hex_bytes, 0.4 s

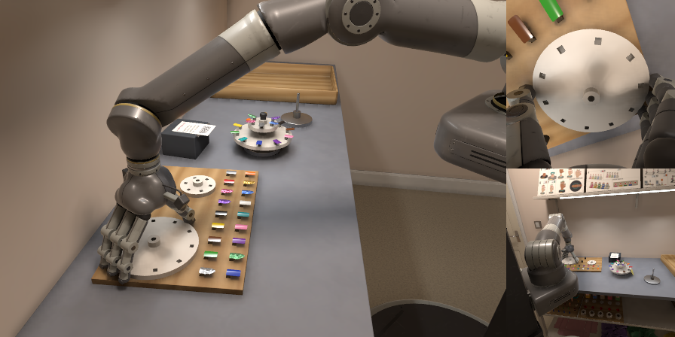R -195 549 640, 0 100 0, -61 0 -79, 152, tips 0 -101 171, 30 98 173, 0 101 172, -30 97 174. Base. Camera 580, 1 50 87, 100 -2 0

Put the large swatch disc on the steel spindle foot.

79C66E5A08008008000008008008008008008008007F380E800800800800800800
